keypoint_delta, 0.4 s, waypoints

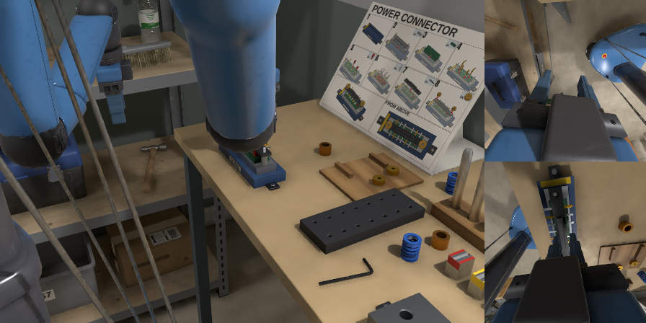R 16 447 929, 0 100 2, 88 -1 47, 19. L -286 439 997, 2 99 11, 21 10 -97, 54. Base. Camera 545, -1 50 87, 100 2 0

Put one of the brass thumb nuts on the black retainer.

R579497467502500468495500531 L500500500 B500500500
